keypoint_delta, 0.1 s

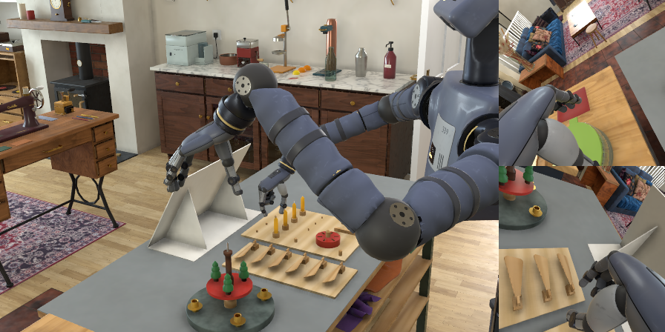R 52 793 1726, 3 99 -11, -95 0 -30, 22, tips 15 21 124, 15 73 126, 6 43 74, -10 40 66, -21 39 59. L -89 409 1011, 0 100 0, 94 0 -35, 96, tips 15 12 123, 21 -106 124, 4 -106 125, -13 -107 122, -28 -104 102. Base. Camera 930, -1 35 94, 100 3 0

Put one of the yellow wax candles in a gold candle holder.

R505507556501497476498497491t500500500i500499500m500500499r500500500l500500500 L500500500 B500500500
